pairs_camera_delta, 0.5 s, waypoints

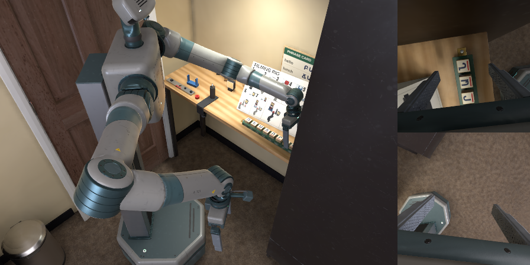R 82 322 1045, 11 72 68, -27 69 -68, 128. L 488 37 1614, 16 78 60, -71 52 -48, 108. Base. Camera 1249, -4 -71 -70

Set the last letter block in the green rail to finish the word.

R: position x=+0 y=-1 z=+0 | L: position x=-29 y=-90 z=-52 rotation rx=+0.0 ry=-0.1 rz=+0.1 grip=+20 | base forward=+0 left=+0 turn_left=+0.0
